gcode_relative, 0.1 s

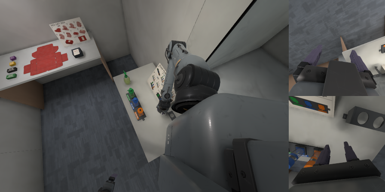R 60 -321 182, 0 0 -100, -86 51 0, 46. L 315 235 315, 0 0 -100, 0 -100 0, 94. Base. Head -80 66. Camera 170 -58 1071, 7 -40 -91, -98 -18 0

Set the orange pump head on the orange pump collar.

T1 G91 G1 X-21.8 Y6.5 Z-4.1 A0.3 B-0.2 C2.0 S45.6
